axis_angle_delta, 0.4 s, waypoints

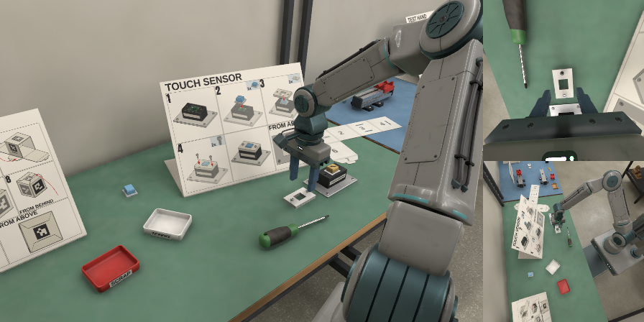R 387 -367 59, 0 0 -100, 97 -23 0, 51. Base. Camera 29 373 636, 50 -67 -54, -79 -61 2

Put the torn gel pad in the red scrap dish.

position: -1.9 -7.9 2.4; rotation: 1.00 0.07 -0.03 0.5; gripper: 3.7
base: 0.0 0.0 0.0
